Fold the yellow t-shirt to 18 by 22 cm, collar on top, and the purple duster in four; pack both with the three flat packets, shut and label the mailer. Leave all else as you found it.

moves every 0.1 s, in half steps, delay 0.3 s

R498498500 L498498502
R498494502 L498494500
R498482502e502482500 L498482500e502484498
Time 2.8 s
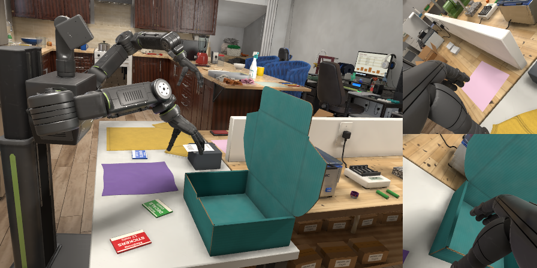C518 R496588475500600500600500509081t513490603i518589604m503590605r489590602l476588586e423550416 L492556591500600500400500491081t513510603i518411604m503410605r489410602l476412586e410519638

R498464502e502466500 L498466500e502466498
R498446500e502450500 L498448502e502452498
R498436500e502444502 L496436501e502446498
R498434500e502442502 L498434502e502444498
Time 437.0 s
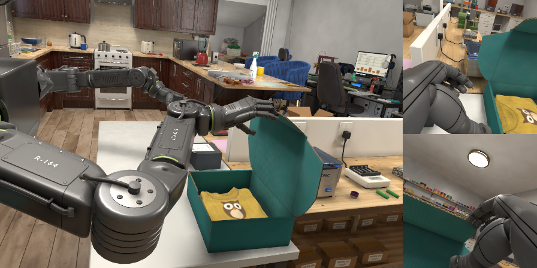C518 R543548426574553541560420493051t513508604i518571605m504572605r489571602l477573592e484559337 L491567504540564434415500448059t512496605i518425606m503425605r489425602l477424591e379553534

R517498440516492534500 L555480510
R522500439518492534500 L557480513
R528502436518492534500 L557478513
R535502433518492534500 L557478513500498500500
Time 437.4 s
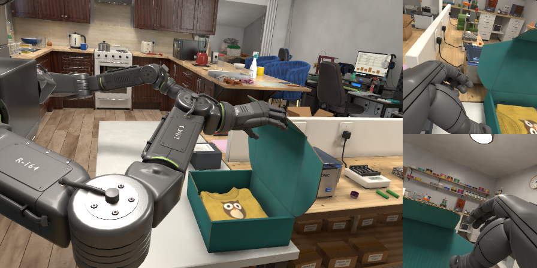C518 R545548415559563550577437490051t513508604i518571605m504572605r489571602l477573592e480556325 L502563506540564434415500448059t512496605i518425606m503425605r489425602l477424591e392558532

R543504433516492534500 L557476513
R547506436516490534500 L557476511
R550508442516490534500 L559478511
R550508448516492534500 L559482511502498498500
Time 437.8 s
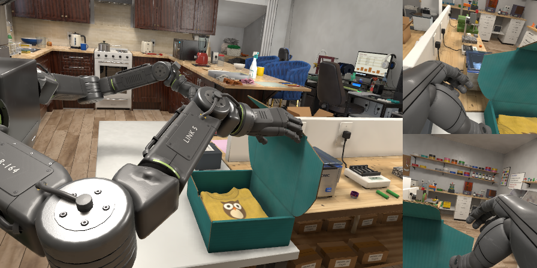C518 R550549406544568559588454488051t513508604i518571605m504572605r489571602l477573592e477553318 L511560509540564434415499448059t512496605i518425606m503425605r489425602l477424591e403559529

R551510459516492534500e505480505 L561486513t500501500i500499500
R548510472516492534500 L564488514
R548512485516492532500m500499500 L567492513t500499500i500502500m500502500r500502500l500501500
R549516499515494529500 L574496508500498500500t501498500i500501500m500501500
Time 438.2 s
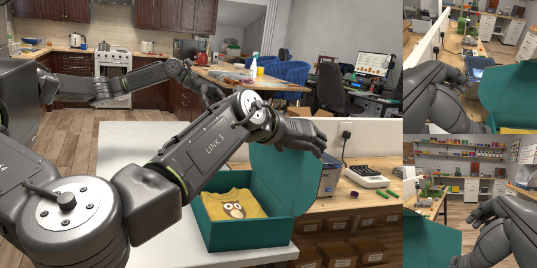C518 R557551398529569566595471489051t513508604i518571605m504572605r489571602l477573592e476551316 L520557511540564435415500447059t512496605i518425606m503425605r489424602l477424591e411559526

R551520510512496525500 L579502503t501491500i500504500m500503500r500503500l500502500
R552522518508496520500 L578504496t500497500l499500500
R549522523507496516500i500499500 L572506493t500497500r500503500l499500499
R541518522506498511500 L560506493t500490499i500507500m500505500r500502500l499499499
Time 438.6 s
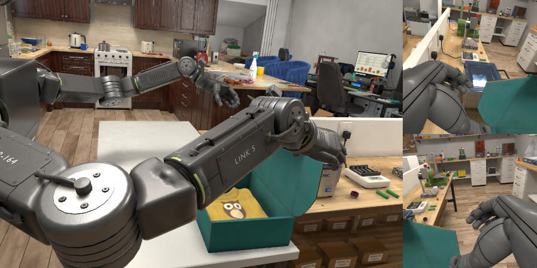C518 R565553396513567573599489492051t513508604i518571605m504571605r489571602l477573592e478549320 L532556513540564435415500447057t512495605i518426606m503426605r489426602l478427592e423557521

R529514520504498509500 L544504494t500498500i500501500m500501500
R516508513503500505500 L525502495t500502500m500501500
hold
R500500502 L500498498500498498500
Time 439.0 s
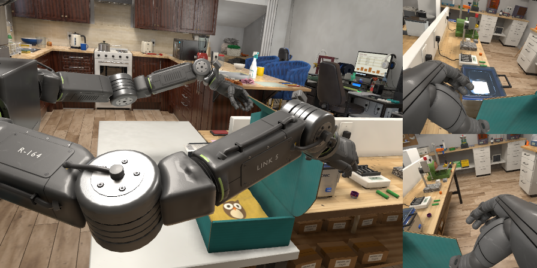C518 R573557400505565576600499494051t513508604i518571605m504571605r489571602l477573592e483549330 L544557512540564435415499447044t513487605i518431606m503430605r489429602l478430593e435552512

hold
L496500499
hold
hold
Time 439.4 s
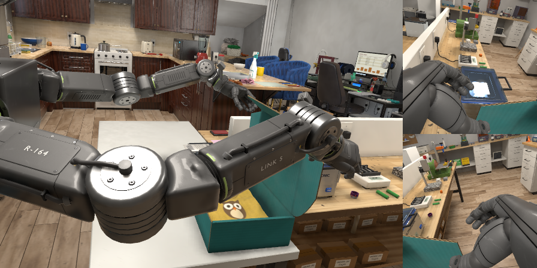C518 R575558401504564577600500494051t513508604i518570605m504571605r489571602l477573592e484549334 L546557512541564435416500447049t513491605i518430606m503430605r489429602l478430593e438551509

hold
R496498501
hold
R496498501 L496500501
hold
L496498499
hold
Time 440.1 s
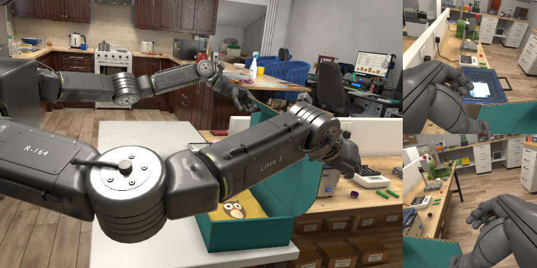C518 R575558401505564577600500494051t513508604i518570605m504571605r489571602l477573592e484549334 L546558512541564435416500446049t513492605i518430606m503430605r489429602l478430593e438551509

hold
R493504505t500502500i500499500r500497500l500497500 L497504493t500499500r500503500l499500499
R488508510500502500500t500508500i500496500m500498500r500494500l500494500 L502510488500502500500t500493500i500503500m500502500r500505500l499503499
R488514518t500502500i500497500r500498500l500498500 L505516483t500499500i500502500r500502500l499496499
R492518523t500505500i500495500m500495500r500495500l500495500 L508518477t500496500i500504500m500505500r500505500l500500498
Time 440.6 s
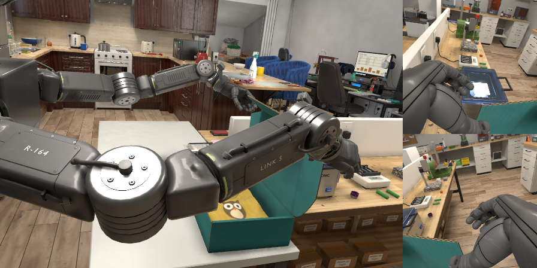C518 R575558401505564577600500494051t513508604i518570605m504571605r489571602l477573592e484549334 L546558512541564435416500446049t513492605i518429606m503430605r489429602l478430593e438551509

R497522526t500504500i500495500m500495500r500496500l500496500 L511520476t500496500i500505500m500505500r500505500
R499522526i500495500m500495500r500495500l500495500 L511522476t500496500m500505500r500505500l500504499
R499520526t500504500i500495500m500495500r500495500l500496500 L511522476t500496500i500505500m500505500r500505500l500504500
R497520526t500504500i500495500m500496500r500495500l500495500 L510520478t500496500i500506500m500505500r500505500l500505500
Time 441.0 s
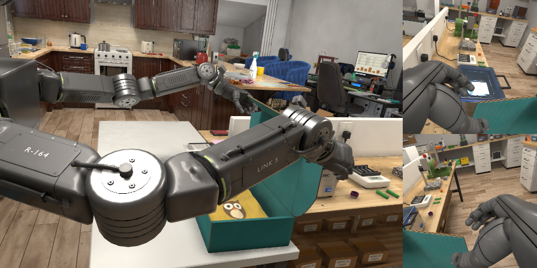C518 R574561405505564576600500493040t513513604i518565605m504567605r490565602l477566592e484551335 L548561509541564435415500447041t513487605i518433606m503434605r490435602l477431592e439552507

R498518524t500504500i500496500m500496500r500495500l500495500 L508516479t500496500i500506500m500505500r500505500l500505500
R497514518t500504500i500496500m500496500r500495500l500495500 L506514481t500495500i500506500m500505500r500505500l500505500
R498510512t500504500i500496500m500496500r500495500l500496500 L503510486t500495500i500506500m500505500r500504500l500505500
R497506507t500504500i500496500m500496500 L502506490t500494500m500505500l500505500
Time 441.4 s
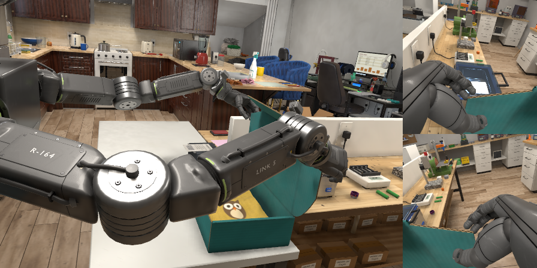C518 R574564409505564577600500493031t513517604i518560605m504562605r490560602l477561592e485552337 L550564506541564435415500447031t513483605i518439606m503439605r490440602l477436592e440554506

Rt500504500m500496500 Lt500492498i500505499m500502499l500504500
Rt500506499i500498500m500499500 Lt500498500i500501500m500501500l500502500
Rt501514496i500493498m500497499 Ll500501500
Rt500503500i500497500m499496500r500497500l500497500 Lt500500501i500501500m500502500r500503500l500503500
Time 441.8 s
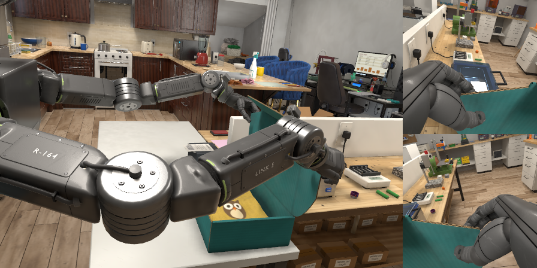C518 R574566411505564577600500493022t513522605i518555605m504557605r490555602l477557592e485553339 L551566504541564435415500447019t513477605i518446606m504445605r490445602l477442592e441555504

Rt500502500i500499500m500499500 Lt500497499i500503499m500501499
Rt500507498i500496499m500497499r500498500 Lt501487496i500508498m500504499
Rt499497501i500501501m500500501 Lt500497499i500501500m500501500
Rt500505498i500497499m500498499 Lt501491497i500504499m500502500
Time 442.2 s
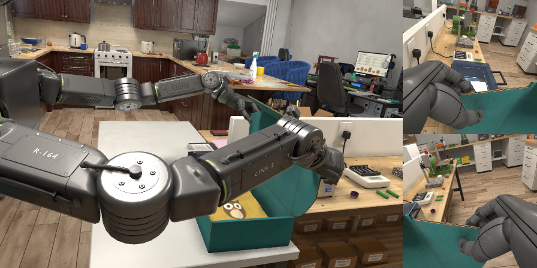C518 R574566411505564577600500493009t513530603i518551604m503553605r490553602l477555592e485553339 L552566504541564435415500447016t513475605i518447605m504446605r490446602l477445592e441555504

Rt501512495i500494498m500496499r500497499l500496500 Lt501486495i499506498m500503499r500503499l500505500
Rt503521490i499488495m500493497l500497500 Lt502482492i499509496m500505498r500504499
Rt502518492r500496499l500495500 Lt502483492i499508496
Rt502515493 Lt502483492i500509496m500504498r501505498l500503500
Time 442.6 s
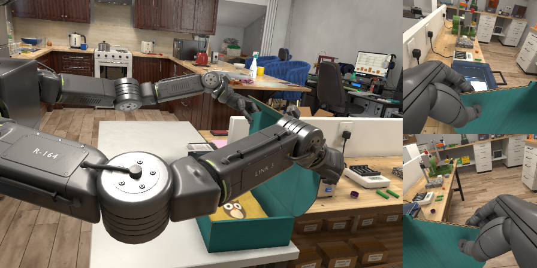C518 R574566411505564577600500493002t513534602i518548604m504551604r489552602l477553592e485553339 L552566503541564435415500447002t513466602i518453604m504449604r489447602l477447592e441555504

hold
R498498500t503516493i500490497m500495499r501496499l500498500 Li500510496m500504498
Ri500490496 Lm500505499
Ri500489496 Lt502483492r500504499
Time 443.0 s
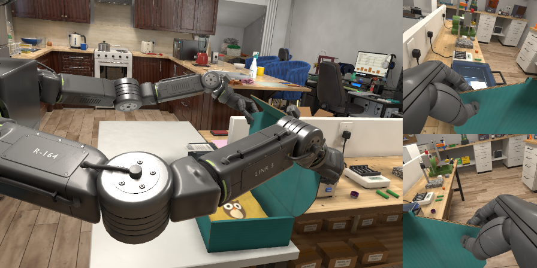C518 R574566411505564577600500493000t513537601i517547604m503550604r489552602l477549592e485553339 L552566503541564435415500447000t513464602i517454603m503450604r490448602l477452592e441555504

Rt502517492m501494498r500495498l500498500 Li499511496l500501500
hold
R492498499500506500500i499488495m501493497 L492498499500494500500t503482491m501506497
R488498500500512500500 L488500498500488500500e485506517
R484498499500520500500e495494481 L485500495500482500500
R482500499500524500500t503518491r501496499e495494481 L483500493500478500500
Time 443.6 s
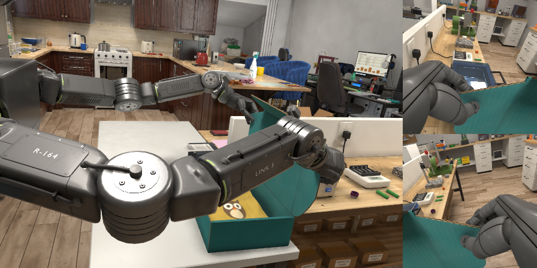C518 R574566411505564577600500493000t513537602i518546604m504549605r489551602l477546592e485553339 L552566503541564435415500447000t513463602i517454604m503451604r490448602l477453592e441555505

R480500498500526500500 L481500492500474500500
R480500500500528500500 L481500490500470500500
R480500500500530502500 L479500490500468500500
R479500502500532500500 L480500488500468500500
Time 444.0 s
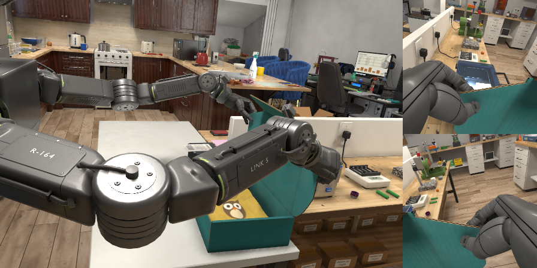C518 R573566411514564576598500482000t513537602i516546604m504549604r489552602l477546592e484552335 L550566503547564440421500439000t513464602i517454604m504451604r490448603l477453592e436557509

R479500502500532500500 L482500488498468500500
R479500504500532500500 L484500487498468500500i500511495m500506498r500507497l500501500
R479500504500532500500 L485500485498468502500
R478500506500532500500r500492497 L483500485500470502500
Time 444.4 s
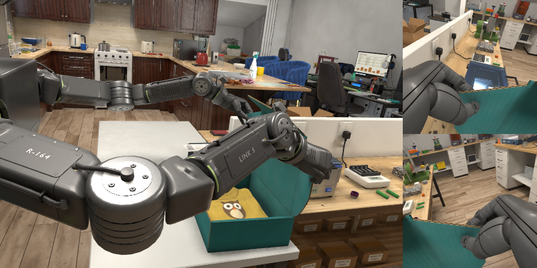C518 R570566410524564573595500468000t512537602i516546604m504549605r490553603l477546592e484552333 L548566502556565448431501427000t513464602i517454604m504451604r490447603l477453592e433558512

R478500508500528500500 L483500483500472502500
R476500510500524502500 L485500483500476500500
R478500510502522502500e507496520 L485500481500478500500
R478500510502522502500 L486500479498478500500e510500492
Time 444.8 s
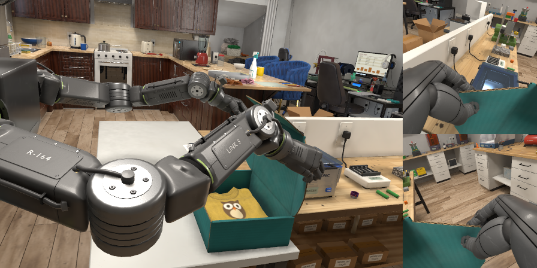C518 R567566411539564566587499450000t512537602i516546604m504549605r489554603l477546592e484554335 L545566500565565460447500415000t512463602i518455604m504450605r489446603l477454592e432561512

R477500512500522500500 L488498479498480500500
R479500512500520500500 L488498477500480500500
R481500515500518500500 L490498478500482500500t505482491m500507497r501506498
R481498513500516502500t505518491r501495498 L490498478500482500500
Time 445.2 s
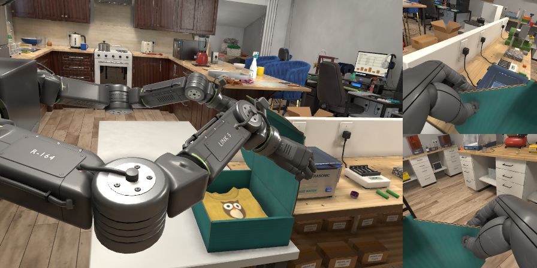C518 R565566411546564562580500441000t512537602i516546604m504549605r489553603l477546592e484554336 L543566499569564467457501410000t512463602i519455604m504451605r489447602l477454592e433562512

R484500511500514502500 L492498480500486502500
R486500512500510502500 L493498482500490502500
hold
Lt503482491i498513494r500503499
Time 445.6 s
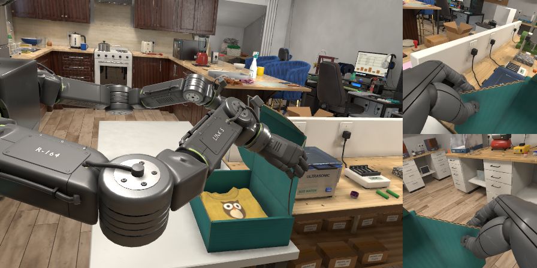C518 R562566413553564556573500431000t513537602i516546604m504549604r489551602l477546592e485554340 L541566496573564476468501405000t514463602i519454604m504451605r489448602l477454592e434562510

Rr500498499
R495500503
hold
hold
